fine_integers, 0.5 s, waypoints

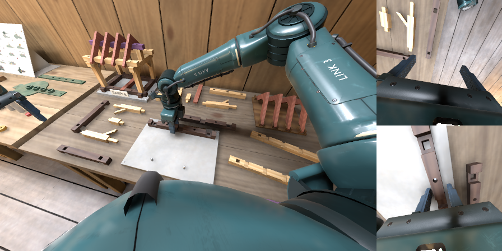R 467 -56 34, 1 0 -100, 87 -49 1, 38. L 422 361 183, 0 -1 -100, -87 50 0, 110. Base. Head -15 48. Camera 105 -21 442, 65 -17 -74, -26 -97 0
46725,-5617,3415,27097,15807,130,3823,42155,36113,18261,15775,-27159,85,11000,0,0,0,-2630,8384

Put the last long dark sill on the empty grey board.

46717,-5641,5293,27061,15787,161,3823,42140,36119,18274,15768,-27125,270,11000,-33,21,1,-2615,8368
